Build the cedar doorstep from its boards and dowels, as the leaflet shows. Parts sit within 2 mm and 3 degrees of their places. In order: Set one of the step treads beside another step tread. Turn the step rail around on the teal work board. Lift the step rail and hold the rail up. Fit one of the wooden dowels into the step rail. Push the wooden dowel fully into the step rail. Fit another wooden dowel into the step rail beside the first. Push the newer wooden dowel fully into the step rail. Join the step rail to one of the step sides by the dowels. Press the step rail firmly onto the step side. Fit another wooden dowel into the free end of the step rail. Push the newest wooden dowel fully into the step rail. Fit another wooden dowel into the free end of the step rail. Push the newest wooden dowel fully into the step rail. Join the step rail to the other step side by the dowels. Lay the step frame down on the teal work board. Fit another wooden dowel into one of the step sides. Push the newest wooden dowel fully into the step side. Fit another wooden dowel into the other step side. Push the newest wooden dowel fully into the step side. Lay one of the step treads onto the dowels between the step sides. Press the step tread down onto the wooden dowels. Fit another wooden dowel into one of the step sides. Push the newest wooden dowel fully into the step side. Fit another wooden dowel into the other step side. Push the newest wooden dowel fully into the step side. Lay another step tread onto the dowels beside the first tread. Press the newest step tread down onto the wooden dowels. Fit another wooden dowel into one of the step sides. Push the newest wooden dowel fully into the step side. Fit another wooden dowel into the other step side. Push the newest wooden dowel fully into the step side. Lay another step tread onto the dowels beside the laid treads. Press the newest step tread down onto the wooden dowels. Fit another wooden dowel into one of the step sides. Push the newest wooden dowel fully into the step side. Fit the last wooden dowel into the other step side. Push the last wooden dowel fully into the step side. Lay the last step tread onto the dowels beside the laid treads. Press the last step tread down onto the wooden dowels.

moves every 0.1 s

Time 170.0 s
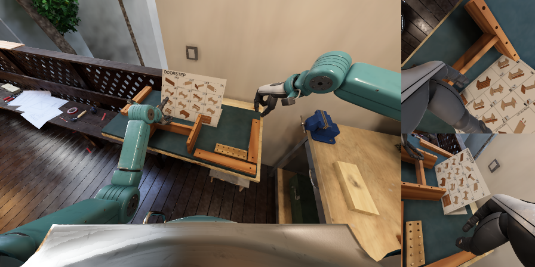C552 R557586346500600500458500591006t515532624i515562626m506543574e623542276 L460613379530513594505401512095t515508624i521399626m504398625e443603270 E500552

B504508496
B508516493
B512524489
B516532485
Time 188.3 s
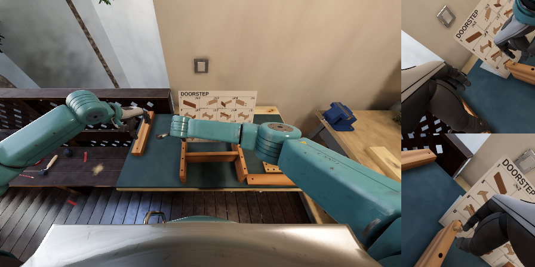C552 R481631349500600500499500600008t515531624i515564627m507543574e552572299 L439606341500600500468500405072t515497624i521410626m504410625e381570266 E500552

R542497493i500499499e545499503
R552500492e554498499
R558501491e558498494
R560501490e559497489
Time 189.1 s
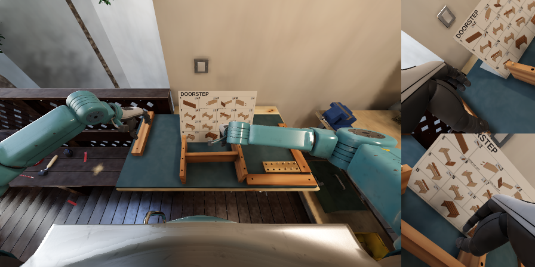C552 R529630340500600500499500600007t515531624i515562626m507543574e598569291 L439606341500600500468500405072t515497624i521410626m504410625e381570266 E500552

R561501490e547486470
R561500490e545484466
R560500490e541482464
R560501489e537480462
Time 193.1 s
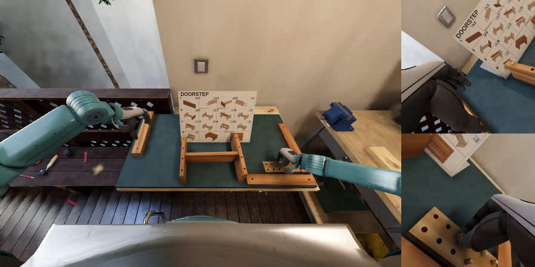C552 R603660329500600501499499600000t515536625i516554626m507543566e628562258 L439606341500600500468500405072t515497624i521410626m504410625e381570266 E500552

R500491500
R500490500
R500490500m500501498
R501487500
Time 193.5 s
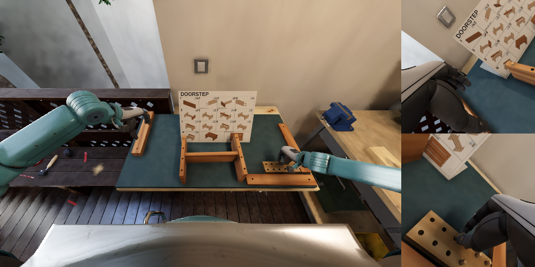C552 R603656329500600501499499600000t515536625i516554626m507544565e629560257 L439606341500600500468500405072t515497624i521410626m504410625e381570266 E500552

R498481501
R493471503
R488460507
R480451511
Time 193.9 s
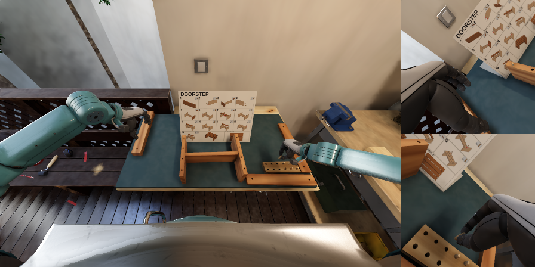C552 R599641331500600501500499600000t515536625i516554626m507545564e631554255 L439606341500600500468500405072t515497624i521410626m504410625e381570266 E500552

R472449515
R466456518
R460468522e491499525
R453485526e483507537
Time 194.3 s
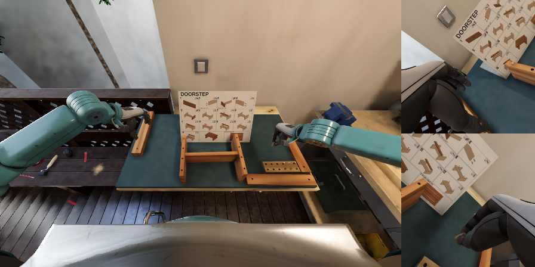C551 R584625339500600501499499600000t515536625i516554626m507545564e630551260 L439606341500600500468500405072t515497624i521410626m504410625e381570266 E500552

R447498529e474514545
R445505530e467519546
R447507530e465516542
R454509525
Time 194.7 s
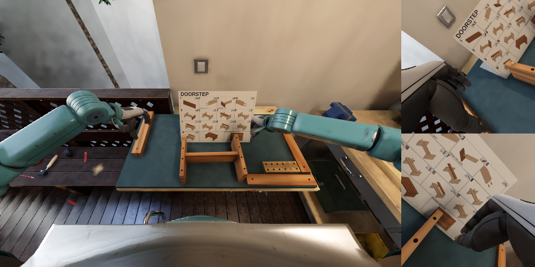C552 R563626350500600500499500600000t515536625i516554626m507545564e617557279 L439606341500600500468500405072t515497624i521410626m504410625e381570266 E500552

R465510519
R478513511
R488513506
R495508502
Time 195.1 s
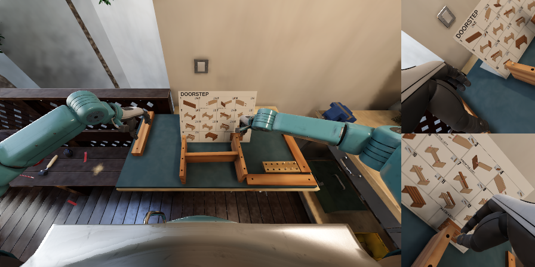C552 R552631356500600500499500600000t515536625i516554626m507545564e607562287 L439606341500600500468500405072t515497624i521410626m504410625e381570266 E500552

hold
hold
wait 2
R497501500
R493502499
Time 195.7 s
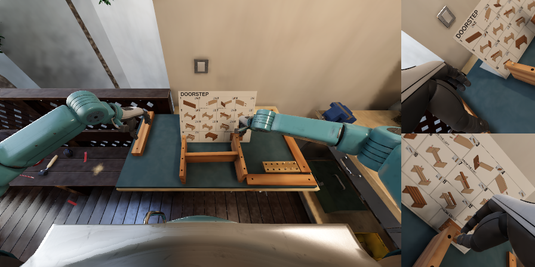C552 R551632356500600501499499600000t515536625i516554626m507545564e607562287 L439606341500600500468500405072t515497624i521410626m504410625e381570266 E500552

R491502499
R493502499
R497503500
R499504500
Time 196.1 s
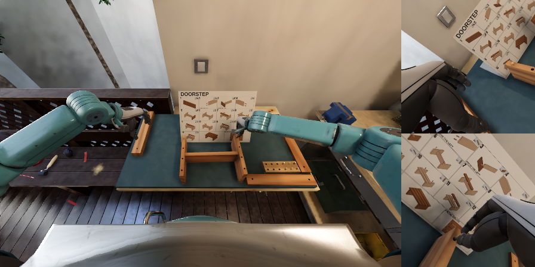C552 R549633356500600501499499600000t515536625i516554626m507545564e605564288 L439606341500600500468500405072t515497624i521410626m504410625e381570266 E500552

R500504501
R501504501
hold
hold
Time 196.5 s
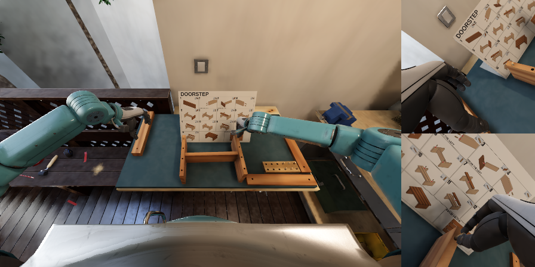C552 R549634356500600501499499600000t515536625i516554626m507545564e605564288 L439606341500600500468500405072t515497624i521410626m504410625e381570266 E500552

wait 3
R500501500
R500502499
hold
R500502499t501507498i501493498
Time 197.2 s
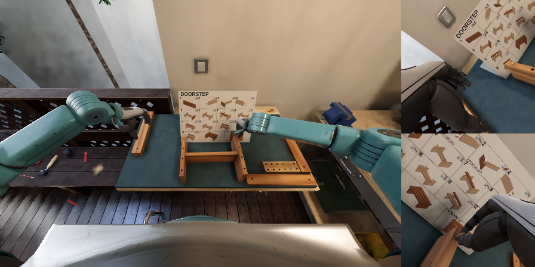C552 R549635356500600501499499600000t515536625i516554626m507545564e605565288 L439606341500600500468500405072t515497624i521410626m504410625e381570266 E500552

Rt500502499i500498499
Rt500499500i500501500
Rt500498500
Rt500498500i500501500
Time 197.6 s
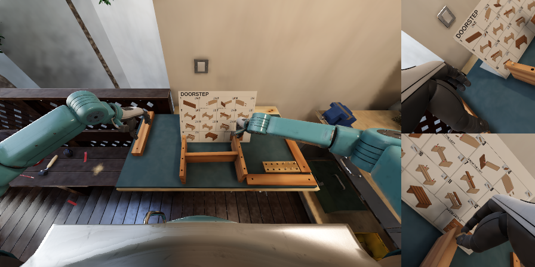C552 R549635356500600501499499600000t515535625i516556626m507545564e605565288 L439606341500600500468500405072t515497624i521410626m504410625e381570266 E500552

Rt500497500i500502500
Rt500495500i499507499m500500502
Rt500497500i499507499m500499505
Ri499505500m500499504
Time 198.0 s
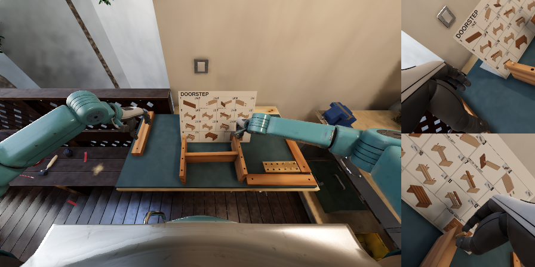C552 R549635356500600501499499600007t515531625i516561625m507544566e605565288 L439606341500600500468500405072t515497624i521410626m504410625e381570266 E500552

Ri500501500m500498505
Rm500498504
hold
Rm500500502
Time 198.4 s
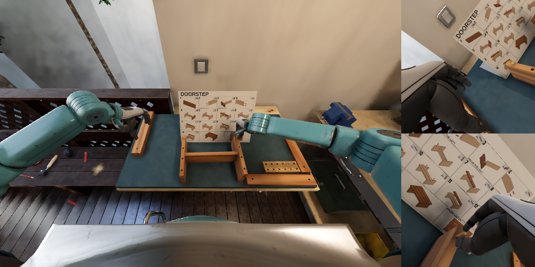C552 R549635356500600501499499600006t515531625i516563625m507542571e605565288 L439606341500600500468500405072t515497624i521410626m504410625e381570266 E500552

R500499500m500501502
R500498500
R500493500
R500489498m499501502
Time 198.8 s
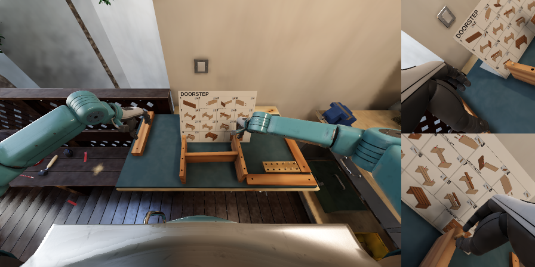C552 R549633356500600501499499600007t515531625i516563625m507543573e605564288 L439606341500600500468500405072t515497624i521410626m504410625e381570266 E500552

R500491492
R501497487
R501503489e504499497
R500508494
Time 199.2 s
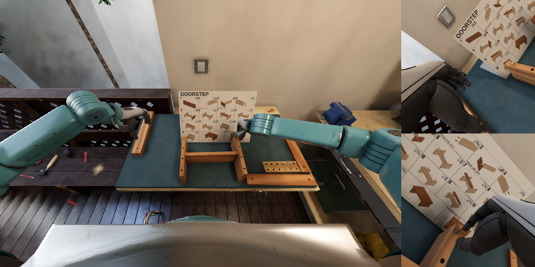C552 R549632352500600501499499600008t515531625i515564626m506543574e607563286 L439606341500600500468500405072t515497624i521410626m504410625e381570266 E500552

R500511497
R500514497
R500517497i500498500
R500519497
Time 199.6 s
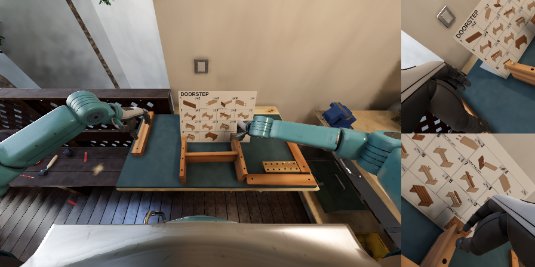C551 R549634353500600503500497600007t515531625i515562625m506543574e607565286 L439606341500600500468500405072t515497624i521410626m504410625e381570267 E500552

R500521496
R500523495497500500500
R500525495
R500527494
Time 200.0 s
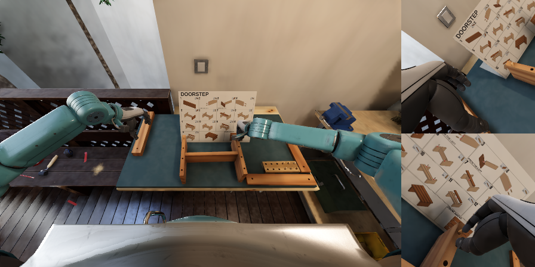C551 R549636354500600505500495600006t515531625i516559624m506543574e606566286 L439606341500600500468500405072t515497624i521410626m504410625e381570267 E500552

Ri499503502
R499524492i499505503
Ri499506503
hold
Ri498508503
Ri498509503
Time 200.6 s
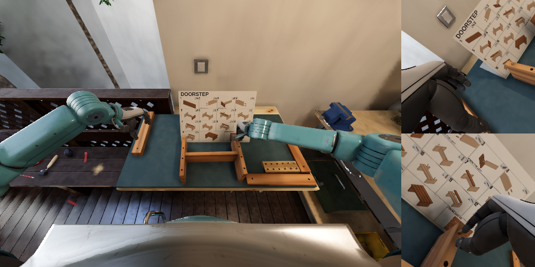C551 R549636354500600505500495600005t515531625i516558625m506543574e606566287 L439606341500600500468500405072t515497624i521410626m504410625e381570267 E500552

R499522492
R500515493i498510502
R500504493i498510502
R500489495i499509501e504489502
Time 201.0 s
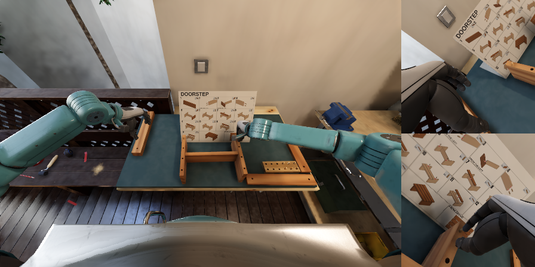C551 R549636352500600503500497600008t515531625i515564626m506544574e607566286 L439606341500600500468500405072t515497624i521410626m504410625e381570267 E500552

R500475499
R500470501i500499499
R500478499i500495499
R500489500i500494499
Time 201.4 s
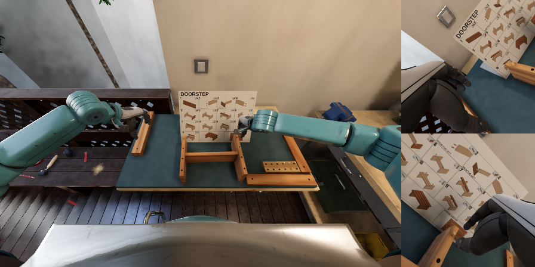C551 R549627351500600501500499600010t515531625i515567626m506544574e609560286 L439606341500600500468500405072t515497624i521410626m504410625e381570266 E500552

hold
Ri500498499
hold
hold
Rt500496501i500507502m500500504
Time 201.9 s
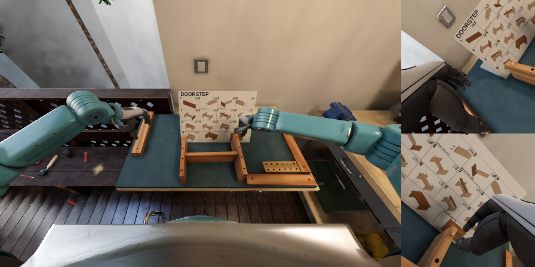C552 R549625351500600501500499600007t515531625i515562625m506543574e609560286 L439606341500600500468500405072t515497624i521410626m504410625e381570266 E500552

R500500500t500483502i500520503m499505522
Rt500468501i503533501m498528544
Rt500463498i503533498m498552544
Rt500472496i503524496m499552528
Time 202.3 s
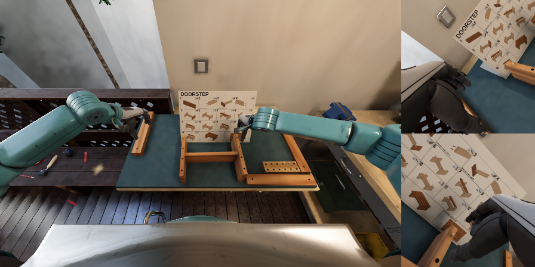C552 R549625351500600501500499600062t515503626i517593627m504567617e609560286 L439607341500600500468500405072t515497624i521410626m504410625e381570266 E500552

Ri504513497m500539508
Rm500519500
hold
hold
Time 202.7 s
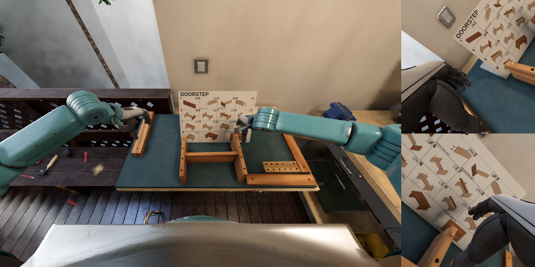C552 R549625351500600501500499600096t515488623i521606624m504605625e609560286 L439607341500600500468500405072t515497624i521410626m504410625e381570266 E500552

Rm500501500 B499497501
B498489504
B496479509
B495470513
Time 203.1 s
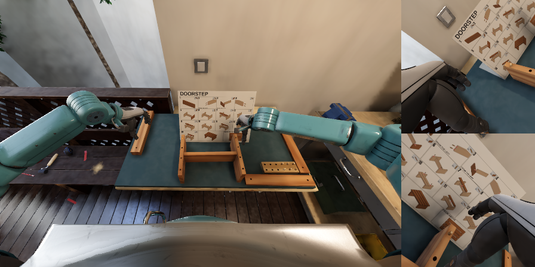C552 R550625351500600501500499600096t515488623i521606624m504607625e610560286 L439607341501600500468500405072t515497624i521410626m504410625e382570266 E500552

B493461516
R501500500 B492453519
B490447522
B490442524
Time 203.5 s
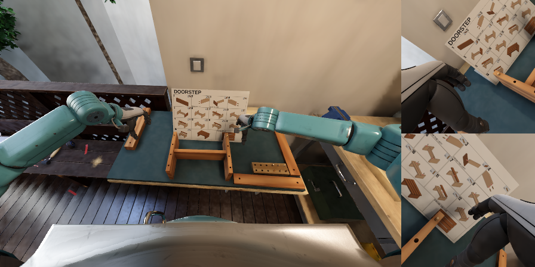C552 R549625351500600501500499600096t515488623i521606624m504607625e609560286 L439607341500600500468500405072t515497624i521410626m504410625e381570266 E500552

B489438526
B489435527
B489434527
B489434527
